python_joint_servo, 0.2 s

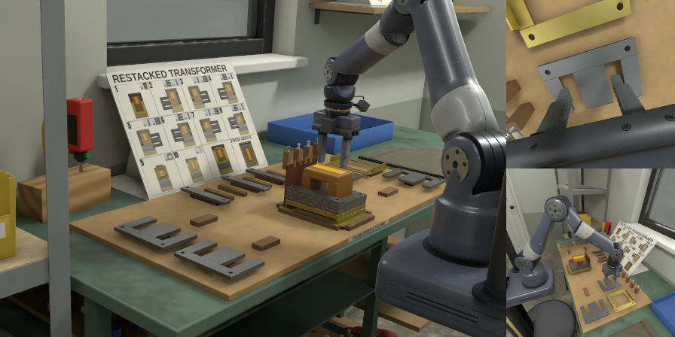R joints 26 42 79 1 59 -116, 507 -211 938, 0 1 -100, -100 0 0, 55. Torso joints 517. Base. Camera -356 1169 1375, 60 -75 -28, -77 -64 6
arm.servo_j([0.446, 0.737, 1.379, 0.011, 1.029, -2.026])
arm.gripper.move(0.055)
torso.move(0.517)
base.move(0.000, 0.000, 0.000)

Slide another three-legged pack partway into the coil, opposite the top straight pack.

arm.servo_j([0.462, 0.754, 1.384, 0.011, 1.008, -2.041])
